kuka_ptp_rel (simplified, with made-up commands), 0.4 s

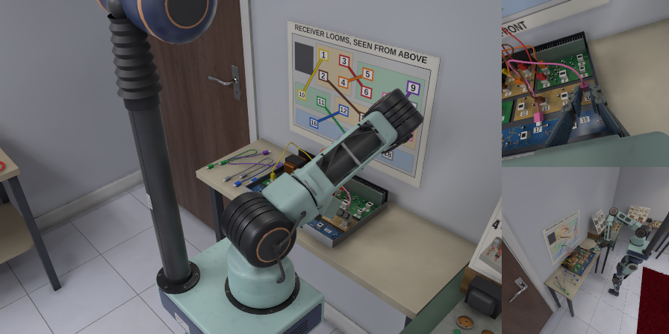R joints 10 69 45 126 -144 69 -41, 520 190 64, 71 1 -71, 1 -100 0, 18. Torso joints 444. Base. Camera -393 -520 991, 52 65 -55, 75 -66 -6

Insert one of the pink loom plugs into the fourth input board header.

PTP_REL {A1 -0.60, A2 1.38, A3 -0.96, A4 -1.00, A5 -1.01, A6 0.12, A7 0.45}
GRIP(0.1)
